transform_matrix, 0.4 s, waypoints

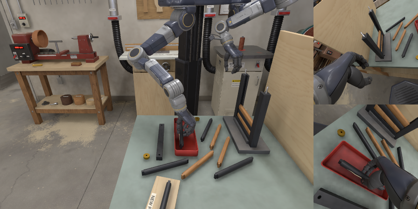R 352 -391 36, -17 -26 -95, 52 79 -31, 12, tips 14 33 125, 24 60 125, 5 59 126, -10 43 55, -22 42 51. L 253 3 248, -1 0 -100, -100 0 1, 33, tips 15 -23 124, 23 -71 125, 6 -70 125, -10 -41 66, -22 -39 59. Base. Camera 944 -838 578, -78 42 -47, 48 87 -3
right matrix: -0.836 0.521 -0.172 0.352 0.548 0.794 -0.262 -0.391 0.000 -0.314 -0.950 0.036; gripper: 0.012; thumb: 0.014 0.033 0.125; index: 0.024 0.060 0.125; middle: 0.005 0.059 0.126; ring: -0.010 0.043 0.055; little: -0.022 0.042 0.051
left matrix: 0.004 -1.000 -0.006 0.253 -1.000 -0.004 0.001 0.003 -0.001 0.006 -1.000 0.248; gripper: 0.033; thumb: 0.015 -0.023 0.124; index: 0.023 -0.071 0.125; middle: 0.006 -0.070 0.125; ring: -0.010 -0.041 0.066; little: -0.022 -0.039 0.059
base: 0.000 0.000 0.000

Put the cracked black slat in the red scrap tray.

right matrix: -0.841 0.515 -0.168 0.352 0.541 0.798 -0.265 -0.391 -0.002 -0.314 -0.950 0.026; gripper: 0.000; thumb: 0.017 0.056 0.117; index: 0.022 0.051 0.122; middle: 0.006 0.048 0.121; ring: -0.010 0.044 0.055; little: -0.021 0.042 0.052
left matrix: 0.004 -1.000 -0.006 0.254 -1.000 -0.004 0.001 0.003 -0.001 0.006 -1.000 0.248; gripper: 0.034; index: 0.024 -0.071 0.125; ring: -0.010 -0.041 0.065
